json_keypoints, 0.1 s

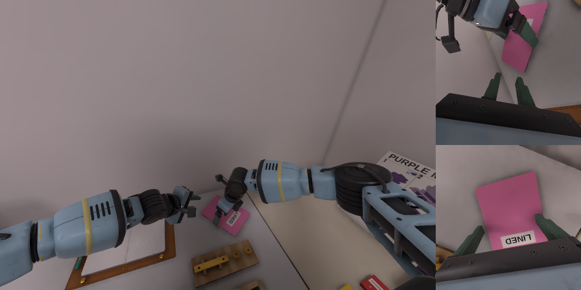R 587 -190 26, 22 15 -96, 57 -82 0, 110. L 606 -75 100, 44 -62 -65, -38 53 -76, 32. Base. Camera 171 -28 595, 83 -27 -49, -31 -95 0
{"right": {"points": [560.8, -208.7, 141.3, 549.9, -137.2, 25.7, 624.1, -243.5, 25.6]}, "left": {"points": [552.4, -0.7, 177.6, 595.9, -61.3, 80.0, 615.6, -88.9, 120.1]}, "base": [0.0, 0.0, 0.000]}

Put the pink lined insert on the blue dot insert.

{"right": {"points": [561.8, -208.7, 133.5, 549.8, -137.4, 17.9, 624.4, -243.4, 17.4]}, "left": {"points": [552.7, -0.3, 176.6, 596.1, -61.0, 79.0, 615.8, -88.6, 119.0]}}
